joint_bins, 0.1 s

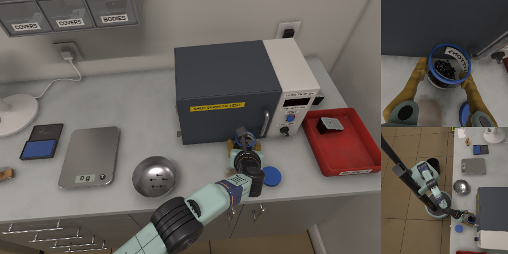R joints 104 64 57 66 39 -94, 63 -531 945, 43 -65 -63, -83 -56 0, 71. Torso joints 737. Camera -90 -163 1586, 42 -41 -81, -75 -66 -6

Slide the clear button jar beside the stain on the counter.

130 121 142 136 127 116 168 128
